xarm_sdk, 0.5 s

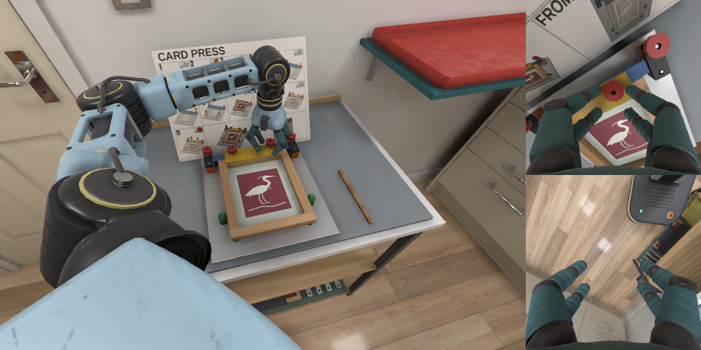R 336 -324 153, 0 0 -100, -13 99 0, 70, tips 19 -43 131, 19 43 131, -19 43 131, -19 -43 131. L 451 398 84, 0 0 -100, 47 -88 0, 32, tips 19 24 131, 19 -24 131, -19 -24 131, -19 24 131. Base. Head 46 50. Camera 106 56 535, 44 47 -77, 72 -69 0
right.set_servo_cartesian([335.8, -324.1, 152.6, 179.8, -0.2, -172.7])
right.set_gripper_position(534)
right.move_thumb(18.6, -43.0, 131.3)
right.move_index(18.6, 43.3, 131.0)
right.move_middle(-18.6, 43.3, 131.0)
right.move_ring(-18.6, -43.3, 131.0)
left.set_servo_cartesian([450.8, 397.8, 83.9, -179.9, -0.1, 28.3])
left.set_gripper_position(244)
left.move_thumb(18.7, 24.1, 131.5)
left.move_index(18.6, -24.2, 130.7)
left.move_middle(-18.6, -23.6, 131.0)
left.move_ring(-18.6, 23.5, 130.8)
base.move(0.0, 0.0, 0.0)
head.move(46.5, 49.9)

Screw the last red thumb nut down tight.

right.set_servo_cartesian([335.7, -324.0, 152.7, 179.7, -0.2, -172.7])
right.set_gripper_position(532)
right.move_thumb(18.6, -43.2, 131.3)
right.move_index(18.6, 42.9, 130.7)
right.move_middle(-18.6, 42.9, 130.7)
right.move_ring(-18.6, -42.8, 130.7)
left.set_servo_cartesian([471.1, 387.9, 83.9, -179.9, 0.0, 103.2])
left.set_gripper_position(242)
left.move_thumb(18.7, 24.6, 130.8)
left.move_index(18.6, -23.8, 130.6)
left.move_middle(-18.6, -23.5, 131.1)
left.move_ring(-18.6, 23.5, 130.9)
